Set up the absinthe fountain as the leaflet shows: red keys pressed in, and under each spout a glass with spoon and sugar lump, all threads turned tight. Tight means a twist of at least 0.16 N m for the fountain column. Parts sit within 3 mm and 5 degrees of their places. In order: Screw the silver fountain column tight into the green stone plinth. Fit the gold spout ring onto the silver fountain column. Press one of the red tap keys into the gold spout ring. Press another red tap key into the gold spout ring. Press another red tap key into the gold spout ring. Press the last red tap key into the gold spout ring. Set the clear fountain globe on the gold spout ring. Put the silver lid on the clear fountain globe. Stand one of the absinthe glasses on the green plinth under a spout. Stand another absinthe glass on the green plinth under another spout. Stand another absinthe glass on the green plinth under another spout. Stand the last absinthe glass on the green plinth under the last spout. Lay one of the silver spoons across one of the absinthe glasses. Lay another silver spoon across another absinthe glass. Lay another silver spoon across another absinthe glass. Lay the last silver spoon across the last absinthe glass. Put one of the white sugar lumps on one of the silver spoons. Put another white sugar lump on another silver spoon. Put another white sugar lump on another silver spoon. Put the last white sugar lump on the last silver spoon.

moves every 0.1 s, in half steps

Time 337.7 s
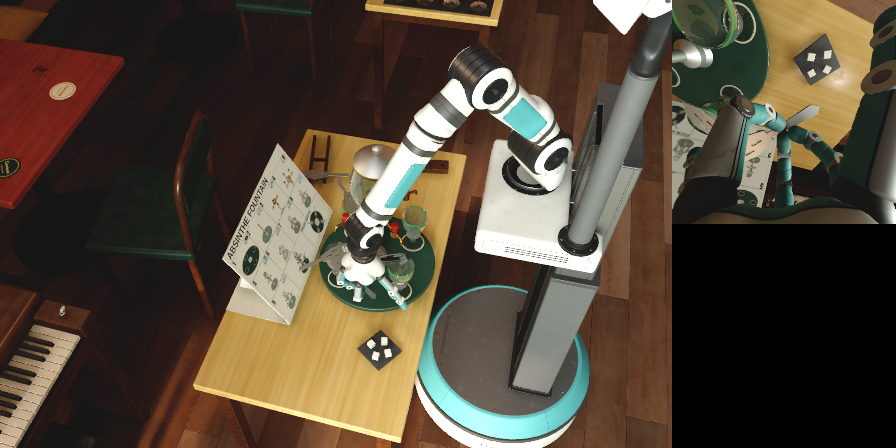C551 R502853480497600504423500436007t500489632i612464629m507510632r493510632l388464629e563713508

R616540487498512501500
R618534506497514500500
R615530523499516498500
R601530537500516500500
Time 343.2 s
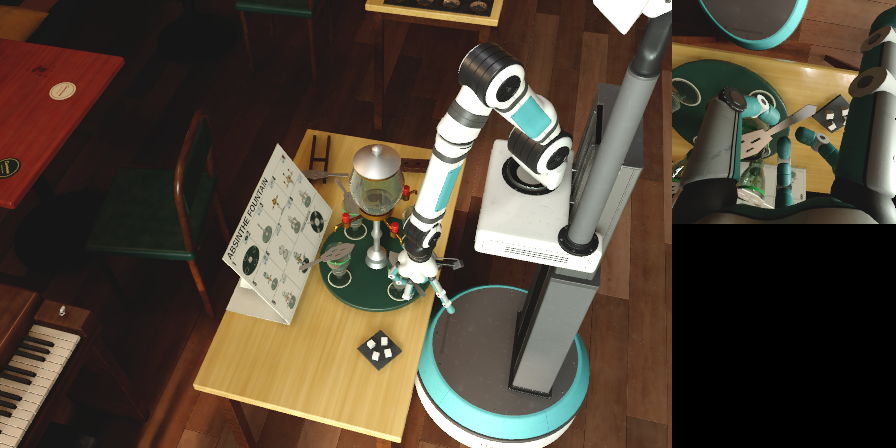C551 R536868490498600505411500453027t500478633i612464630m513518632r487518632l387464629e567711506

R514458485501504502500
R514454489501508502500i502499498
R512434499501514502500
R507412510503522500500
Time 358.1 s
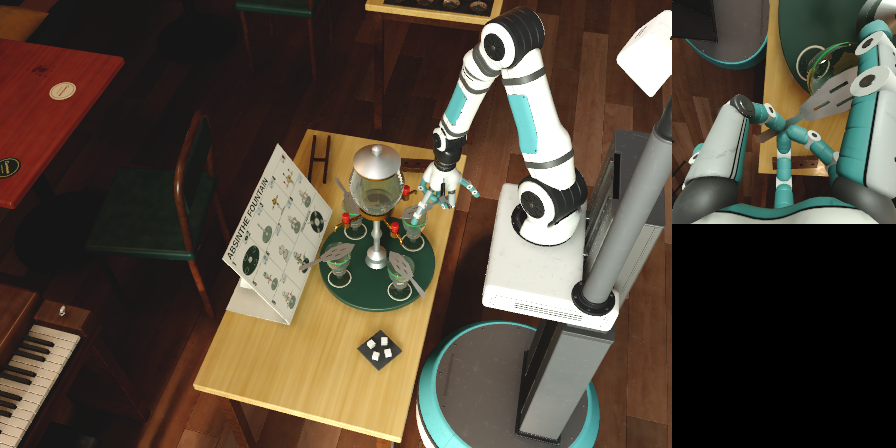C551 R558867560495600498452500588007t500489632i605466636m507509632r493510632l394466634e581709532

R495502496
hold
hold
hold
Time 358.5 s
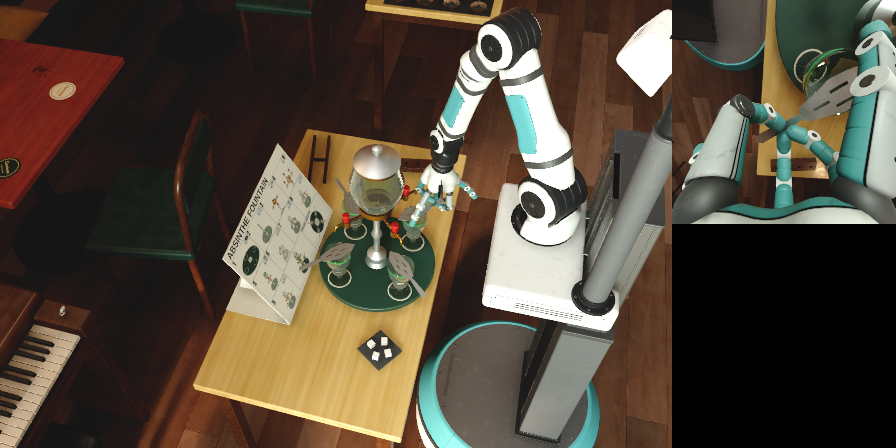C551 R556868559496600497452500587007t500489632i605466636m507509632r493510632l394466634e580710532

hold
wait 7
R502504499501498502500
R502508499
R502508499500498500500
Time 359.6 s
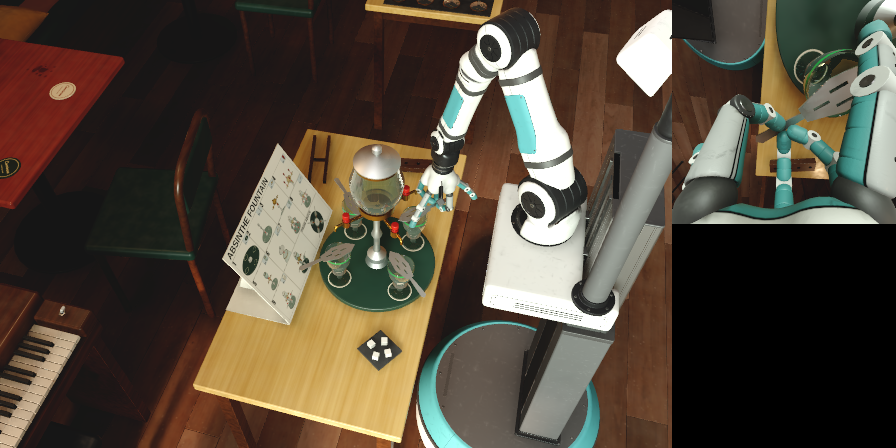C551 R556869558495600498451500587007t500489632i605466636m507509632r493510632l394466634e579710533

R501506502
R500504500
hold
hold
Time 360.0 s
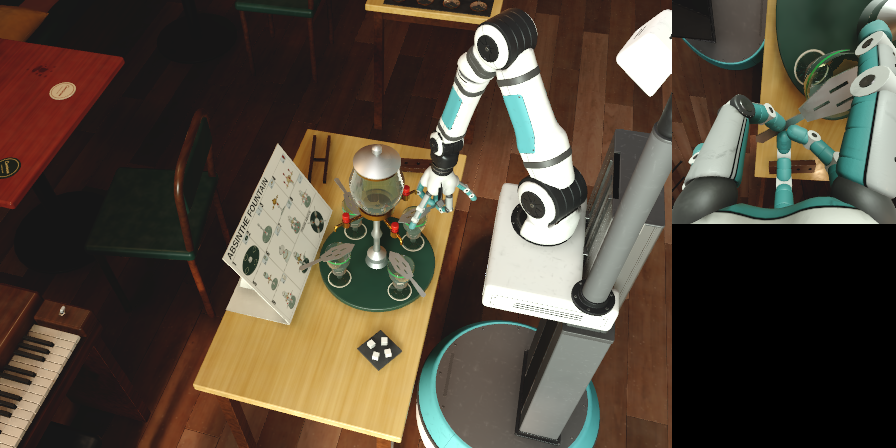C551 R556870559495600498450500587007t500489632i605466636m507509632r493510632l394466634e579711534

hold
Rt500501499i501500499m499499499r501499499l499500499
Rt500501500i500501500m499500500r500499500l500501500
Rt500499500i500500501m500501500r500501500l500500501
Rm501501500r499501500l500500501
Rt500498500m501501500r499502500l501500500
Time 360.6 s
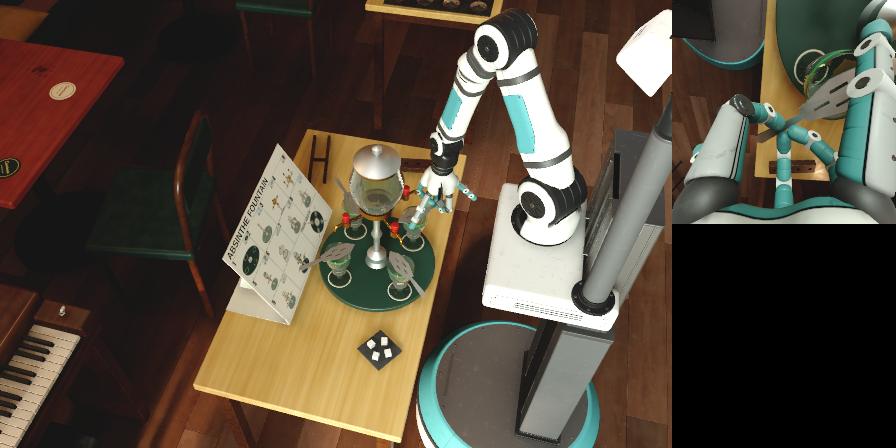C551 R556870559495600498450500587008t500488632i605466636m507510632r492510632l393466634e579711534

Rt500498500i499500500m501502500l500500499
Rt500494500m503504500r497504500l500500499
Rt500491500i504498496m505507500r495507500l496498497
Ri507497494l496498497
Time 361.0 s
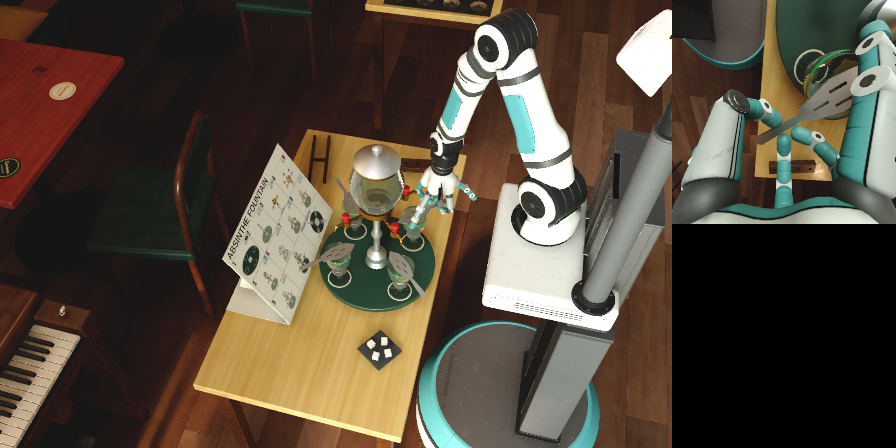C551 R556870559495600498450500587020t500481632i606466635m511514632r489515632l392465633e579711534

Ri507497494
Ri505498496l497499497
Rm501501500l497499498
Ri502500499
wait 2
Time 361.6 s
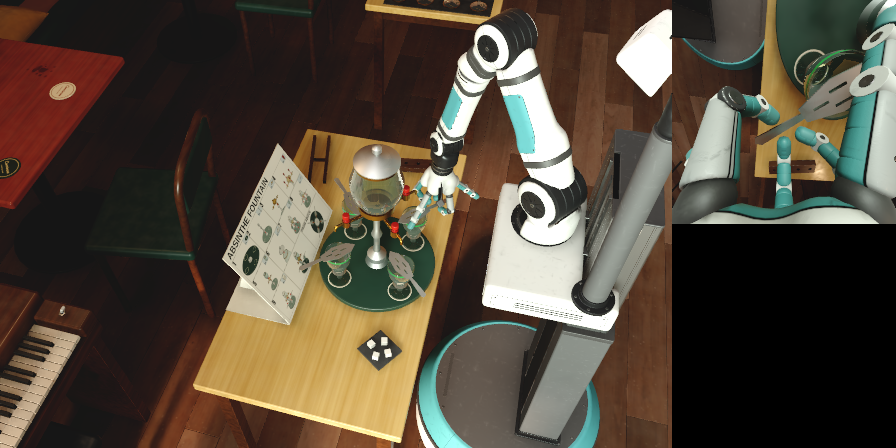C551 R556870559495600498450500587027t500478632i612464630m513517632r487518632l387463629e579711534

R511482504
R520464510i502499498
R541456521i502499498
R563456533
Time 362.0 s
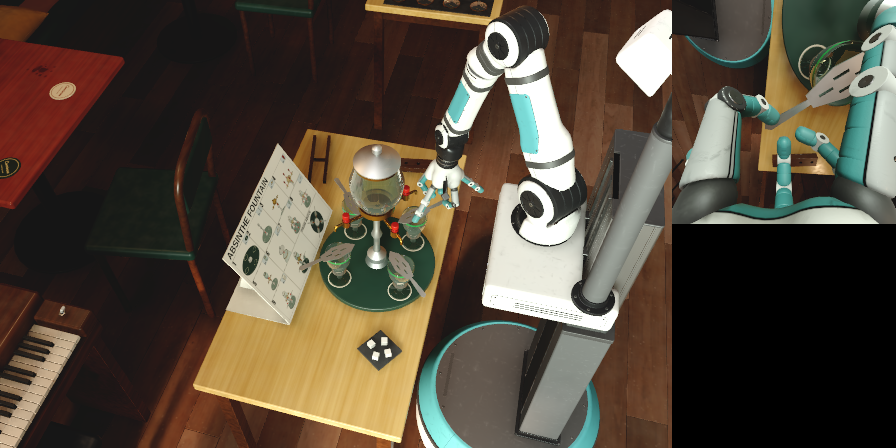C551 R561864561495600498450500587027t500478632i612464630m513517632r487518632l387463629e585707530

R572456538
R570456535
R555464526
R536476518
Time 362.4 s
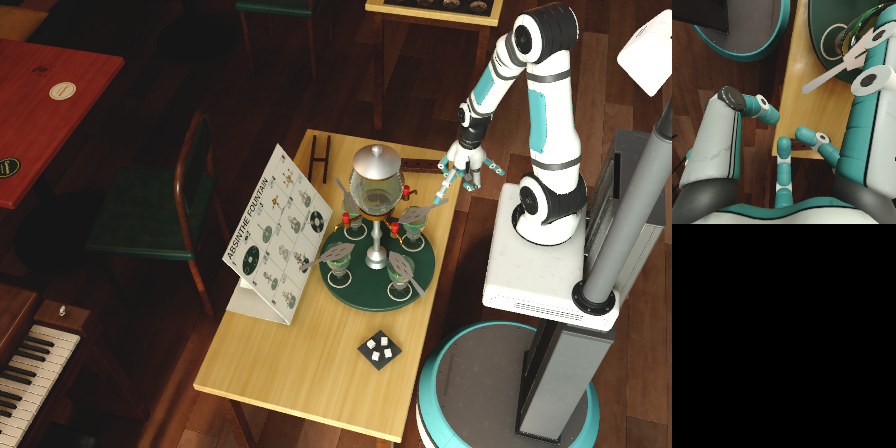C551 R575855569495600498450499587027t500478632i613463629m513517632r487518632l387463629e596703526

R517488509
R505496504
hold
hold
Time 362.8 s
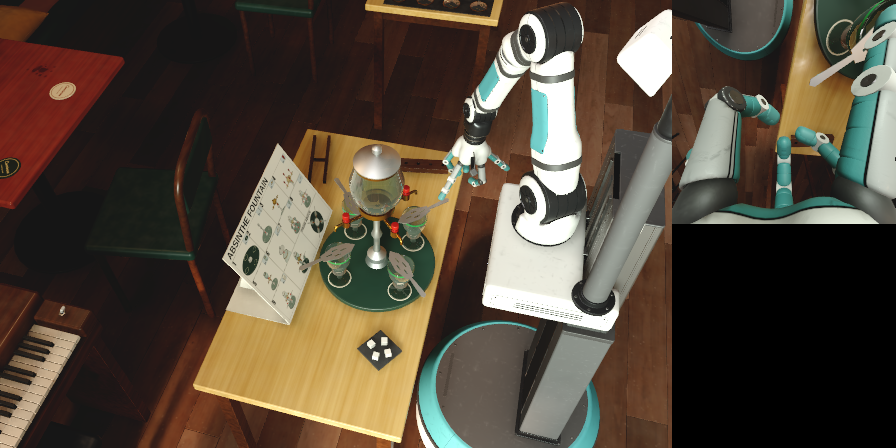C551 R577854570495600498450500587027t500478632i613463629m513517632r487518632l387463629e597702525

hold
hold
R500500500
hold
R500500500
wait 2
Rt500487507i503499496m495493501r505493501l498499497
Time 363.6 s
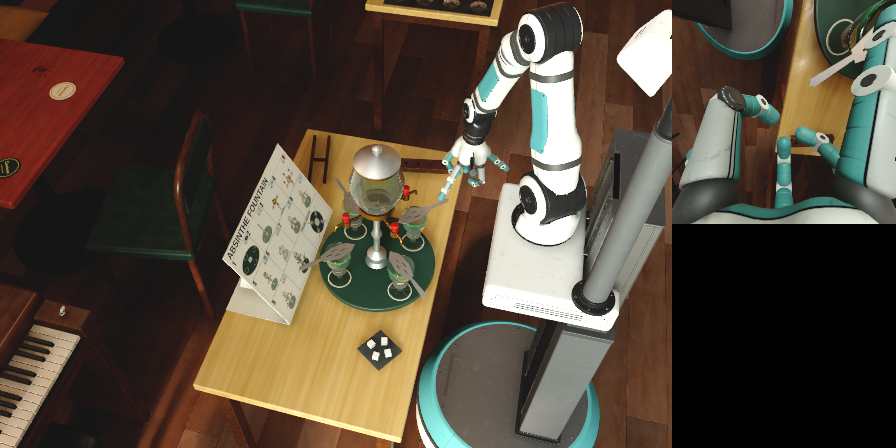C551 R577854570495600498450500587028t500478632i613463629m513517632r487518632l387463629e597702525

Rt500483507i495502505l507502506
Rt500484506i483505514m495493501r505493501l517506513
Rt500492503i486505512m494492498r505493501l517506513
Ri482506512m493491496r503496502l518506512
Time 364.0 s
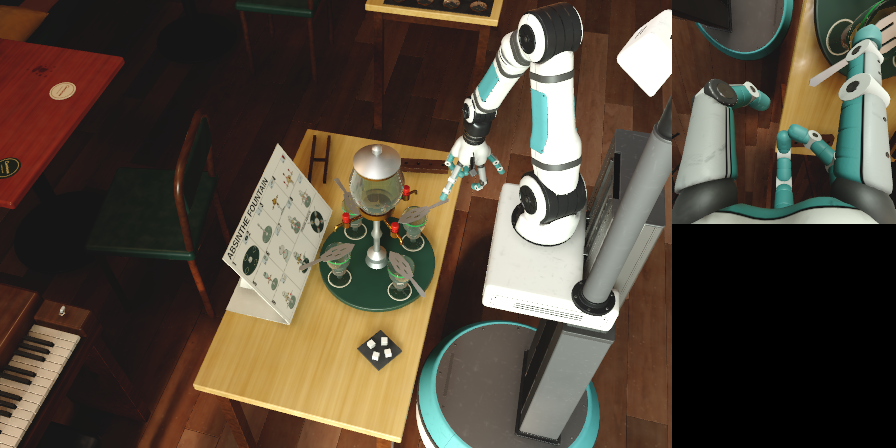C551 R577854570495600498450500587025t500461640i600468640m507509633r493510635l402468640e597702525

Rt500499501i481506511m493491495r502498503l519506510
Ri481506510m493491493r500501504l520506509
Ri480506508m493491493r499502505l518506507
Ri480507507m493491492r499503504l514505504
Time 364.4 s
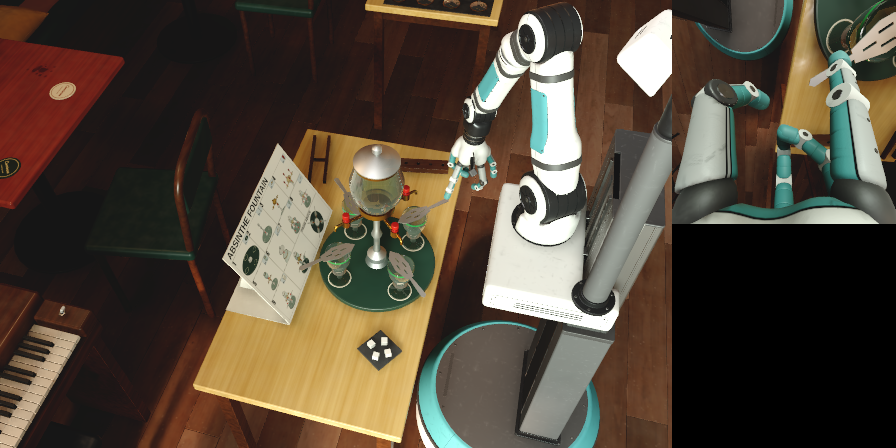C551 R577854570495600498450500587020t500461640i578475651m499498626r492511640l423475650e597702525

Ri479507506m493492493r498504505l510503502
Ri479507504m494492492r497504505l508503501
Rt500499501i479507503m494492492r497504505l507502500
Ri479507501m495493492l507502500
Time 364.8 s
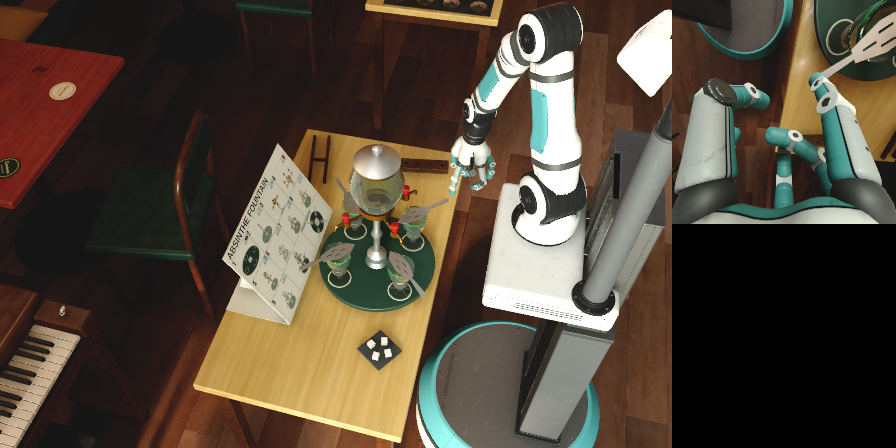C551 R577854570495600498450500587032t500461641i554483657m492489617r489516646l433478652e597702525

R502492499t500497502i480506500l507502500e500492500
R500478500t500491505i484505499l507502499e500480500
R500464500i488504498l507502499e500466500
R502454499i492503498l506502499e502458496
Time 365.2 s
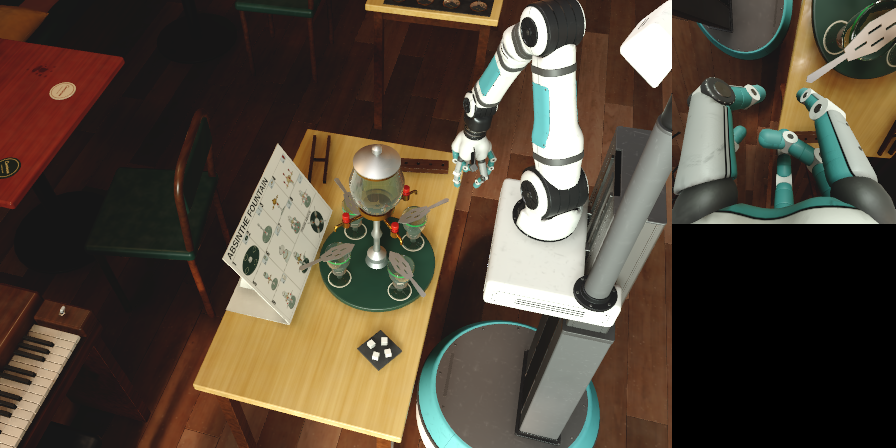C551 R577848570495600498450500587041t500452646i535489655m490486613r488516647l441481651e597698525

R502448499i494502498l506502498e504454492
R502450499i494502498l506502498e502456493
R500456500i494502497l506502498e500458500
R500458500i495502497l506502498e498458501
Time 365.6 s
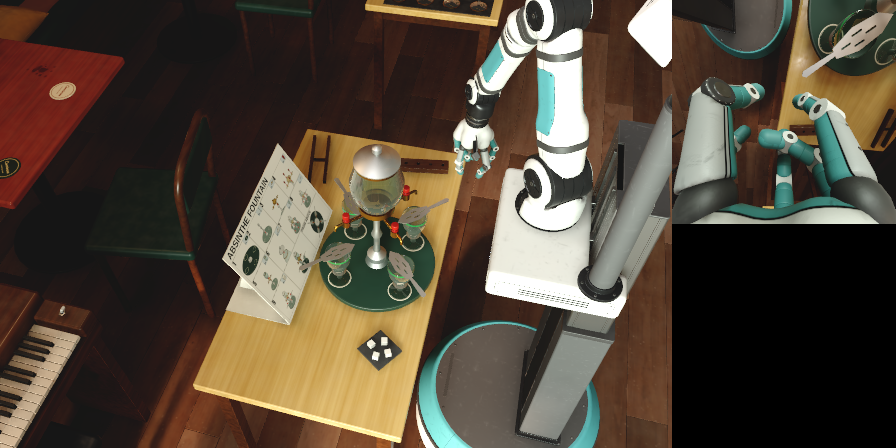C551 R577837570495600498450500587042t500451647i528491653m490486613r488516647l448483649e598688523

R500460500i495501497l506502498e500460503
R502460499i495502497e498460501
R502458499i494502496e500460500
R500458500i495502496e500460500
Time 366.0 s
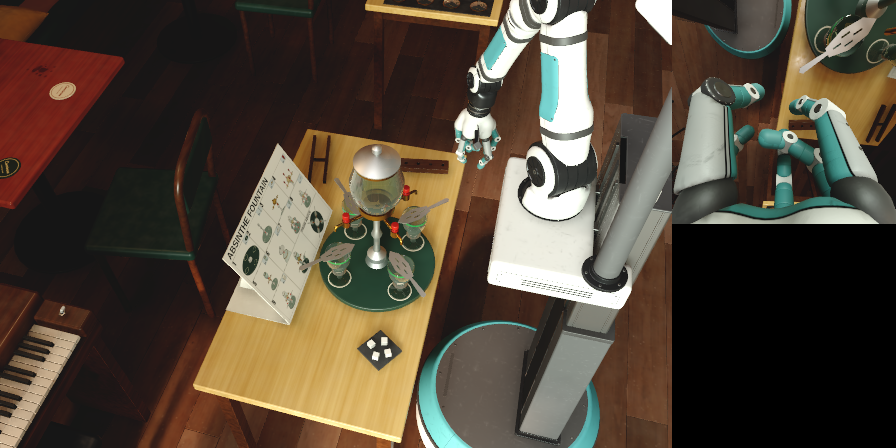C551 R577828570495600498450500587042t500451647i522493649m490486613r488516647l453485647e598679523

R500464500e498462504
R500474500e495466514
R502486499e497480512
hold
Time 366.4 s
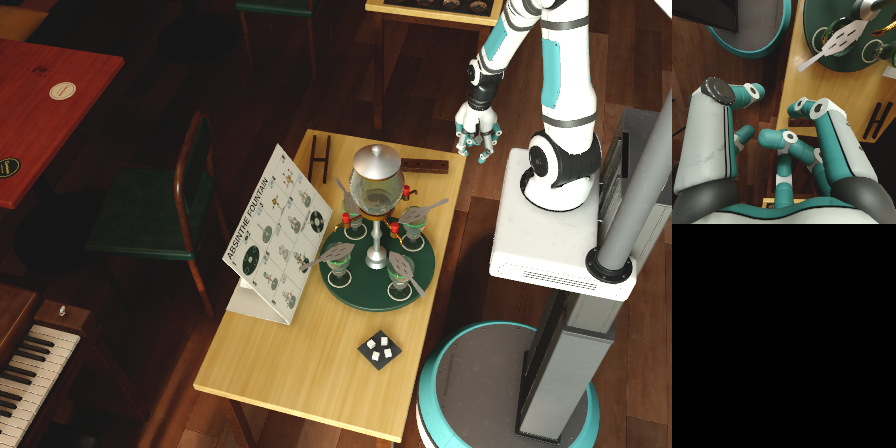C551 R577824570495600497450500587042t500451647i519494646m490486613r488516647l453485647e597672525

hold
hold
hold
R491504482498500497500
